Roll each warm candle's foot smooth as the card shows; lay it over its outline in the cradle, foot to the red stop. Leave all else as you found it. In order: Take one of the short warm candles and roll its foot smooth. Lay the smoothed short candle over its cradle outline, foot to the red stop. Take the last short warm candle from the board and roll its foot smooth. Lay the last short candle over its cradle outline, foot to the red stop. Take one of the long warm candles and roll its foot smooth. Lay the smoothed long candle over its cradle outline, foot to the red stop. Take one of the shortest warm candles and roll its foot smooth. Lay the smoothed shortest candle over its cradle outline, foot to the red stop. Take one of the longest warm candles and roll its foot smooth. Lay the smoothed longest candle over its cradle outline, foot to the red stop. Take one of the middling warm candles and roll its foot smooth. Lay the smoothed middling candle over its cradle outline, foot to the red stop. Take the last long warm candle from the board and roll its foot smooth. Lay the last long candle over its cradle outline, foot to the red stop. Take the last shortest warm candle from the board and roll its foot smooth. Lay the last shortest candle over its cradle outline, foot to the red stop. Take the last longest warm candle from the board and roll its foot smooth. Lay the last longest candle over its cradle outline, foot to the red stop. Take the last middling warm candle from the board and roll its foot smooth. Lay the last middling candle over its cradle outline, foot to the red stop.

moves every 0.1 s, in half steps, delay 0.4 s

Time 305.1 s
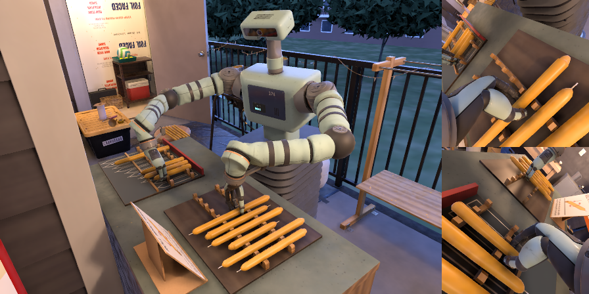C526 R437639489493598520553521418019t513523604i518555606m503554606e437588570 L508640435523591466551459424017t512476605i518446606m503446606e579587440

R513460496497498505500 L501480502t502480493i499514495
R528456495495494510500 L500466506
R541450495492490515500 L495458512499498504500
R551448496490488520500 L483458533502496512500
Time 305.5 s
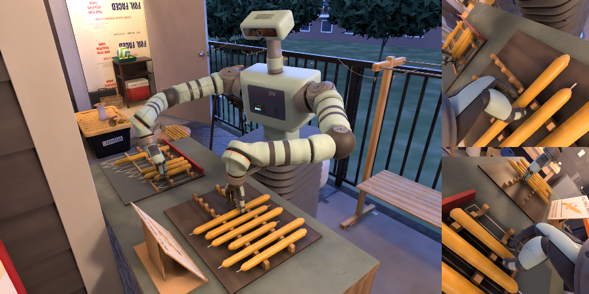C526 R437634488492598520553521418027t512519604i518559606m503560606e437585569 L508639434523591466551459424015t512473604i517446605m503446605e580586440

R559448495488486523500 L468464557505496522500
R563450492487484525500 L453472581506494532500
R562454490487484525500 L441478597509492539500
R558464485488486523500 L437480603509492541500
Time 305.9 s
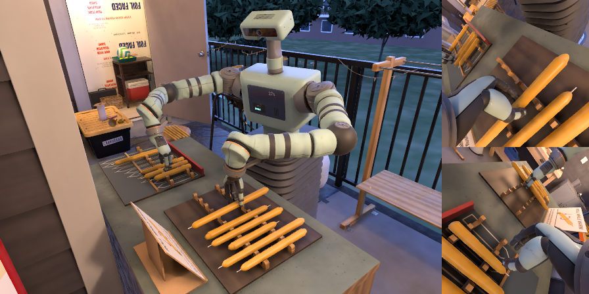C526 R445624486480597513556523420028t512519604i518559606m503560606e436579570 L506632438519592467554462425015t512474604i517447605m503446605e580583439

R551476481491488518500 L437482603507492542500
R542490480495492510500 L442486599508494537500e475548512
R536502480 L445492591509494533500
R532508481498500501500 L452502579506496525500
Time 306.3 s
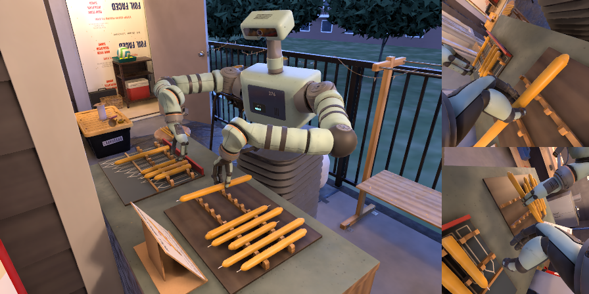C526 R459614482459591500561527425028t512519604i518560606m503560606e437573568 L491627460492596473567485427015t512474604i517447605m503446605e580587440

R532510483 L459506568504498518500
R526508489 L470506552502498512500
R517504494 L483504533501498508500
R510500499 L493502517
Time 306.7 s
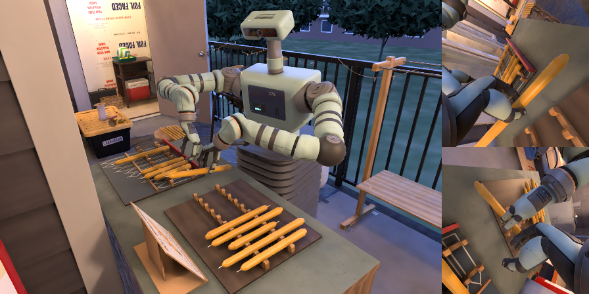C526 R466614478456590497561528426028t512519604i518560606m503560606e440573561 L480626477474594477571502429015t512474604i517447605m503446605e573596443

R504498501
hold
hold
R499508503504500507500i500501500
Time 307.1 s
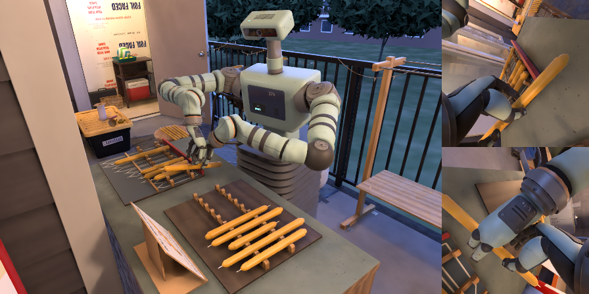C526 R470616476456590497561527426028t512519604i518560606m503560606e441573558 L475628485469592477571507430015t512474604i517447605m503446605e568600445

R496518501509500514500
R494522500508500512500
R490522501504500507500
R490516503 L501496502
R495508504
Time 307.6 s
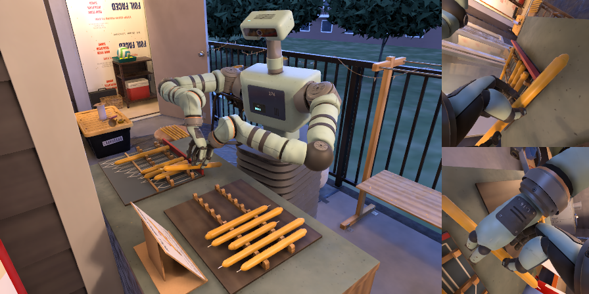C526 R469618476453588499560531427028t512519604i518560606m503560606e443573556 L475628485468592477571507430015t512474604i517447605m503446605e568600446

R499502503
hold
hold
R501496502t500502501i500496500m500497500
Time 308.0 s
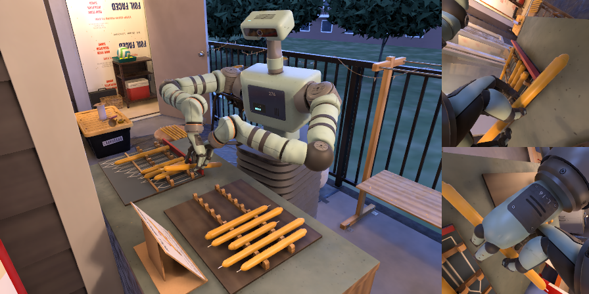C526 R467623476449586502559536428029t512519604i518560606m503560606e443575556 L475628485468592477571507430015t512474604i517447605m503446605e568600446

Rt500508501i500494500m500494500
Rt500505500i500494500
R501496502t500506500i500494500m500494500
Rt501505499i499497499m500498499
R501496502t501512496i499493497m500497498
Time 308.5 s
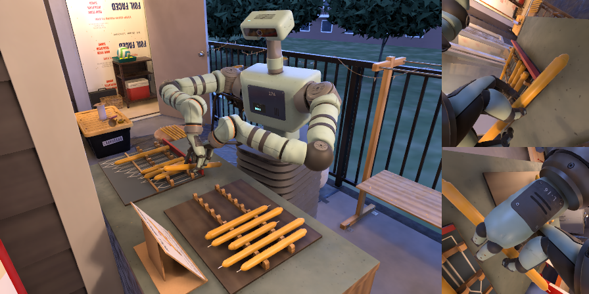C526 R467623476449586502559536428024t512521605i518557606m503557606e443575556 L475628485468592477571507430015t512474604i517447605m503446605e568600446

Rt502520493i499489496m500495497
Rt502521492i500488496m500494497
Ri500487496m500493498
hold
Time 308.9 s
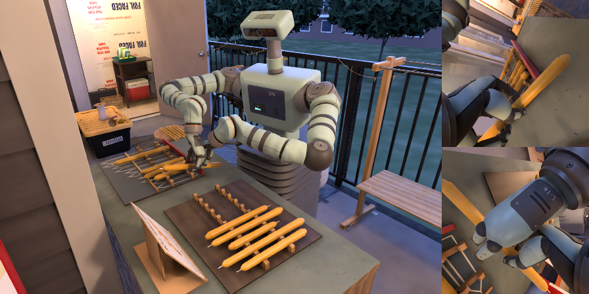C526 R467623476449586502559536428016t513525605i518554605m503554605e443575556 L475628485468592477571507430015t512474604i517447605m503446605e568600446

Lt501485495i500511496m501505498
L503498503t500495499i500504499m500502500
R503498503 L504498505t500501500i500499500m500499500
R504496505497500499500 L511492513501500496500t500501500i500498500
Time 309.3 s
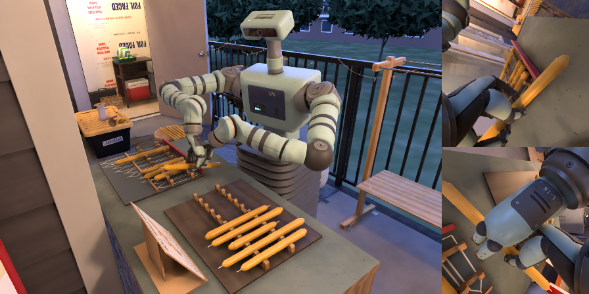C526 R467623476449586502559536428015t513527604i519554605m503554605e443575556 L475628485468592477571507430015t512474604i517447605m503446605e568600446

R502494506493500498500 L519488521503498491500t500501500i500498500m500498500
R502494508487498500500 L528486533503496484500t500501500i500498500m500497500
R503496510485498499500 L533490542503494478500t501505500i500496500m500495500
R502500508489498497500 L533506544505494475500m500497500
